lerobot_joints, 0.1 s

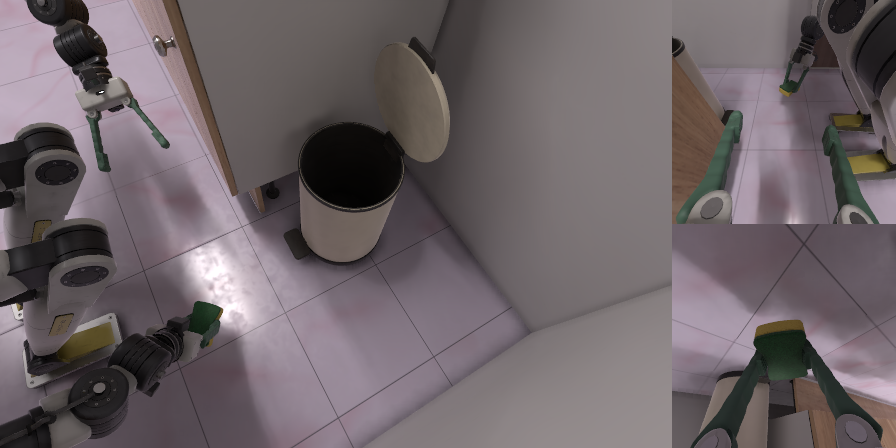R joints 6 10 -1 105 -27 -36 -17, 322 -229 135, 32 31 -89, -73 68 -3, 45. L joints 69 64 -83 118 -16 8 -169, 355 136 338, 0 -87 -50, -99 8 -14, 124. Torso joints 8. Camera 456 -510 1057, 27 36 -90, 87 -49 7
{"right_j1.pos": 6.2, "right_j2.pos": 10.3, "right_j3.pos": -1.2, "right_j4.pos": 104.6, "right_j5.pos": -27.3, "right_j6.pos": -36.5, "right_j7.pos": -16.7, "right_grip.pos": 37, "left_j1.pos": 69.1, "left_j2.pos": 63.5, "left_j3.pos": -83.2, "left_j4.pos": 118.3, "left_j5.pos": -16.3, "left_j6.pos": 8.0, "left_j7.pos": -168.5, "left_grip.pos": 100, "t1.pos": 8.0}

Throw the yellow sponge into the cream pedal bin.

{"right_j1.pos": 7.0, "right_j2.pos": 10.1, "right_j3.pos": 0.2, "right_j4.pos": 110.6, "right_j5.pos": -31.2, "right_j6.pos": -38.5, "right_j7.pos": -9.9, "right_grip.pos": 35, "left_j1.pos": 69.1, "left_j2.pos": 63.5, "left_j3.pos": -83.2, "left_j4.pos": 118.3, "left_j5.pos": -16.3, "left_j6.pos": 8.0, "left_j7.pos": -168.5, "left_grip.pos": 100, "t1.pos": 8.0}
